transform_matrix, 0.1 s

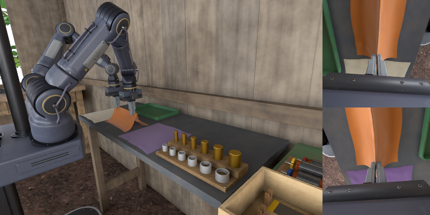R 441 -62 82, 0 0 -100, 100 0 0, 2. L 441 123 84, 0 -1 -100, -100 0 0, 2. Base. Camera -17 -922 359, 58 77 -26, 79 -61 -6
right matrix: -0.001 1.000 0.000 0.441 1.000 0.001 -0.003 -0.062 -0.003 0.000 -1.000 0.082; gripper: 0.002
left matrix: -0.001 -1.000 0.004 0.441 -1.000 0.001 -0.005 0.123 0.005 -0.004 -1.000 0.084; gripper: 0.002
base: 0.000 0.000 0.000

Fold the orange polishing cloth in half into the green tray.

right matrix: -0.001 1.000 -0.001 0.441 1.000 0.001 -0.005 -0.062 -0.005 -0.001 -1.000 0.101; gripper: 0.000
left matrix: -0.002 -1.000 0.003 0.441 -1.000 0.002 -0.004 0.123 0.004 -0.003 -1.000 0.103; gripper: 0.000
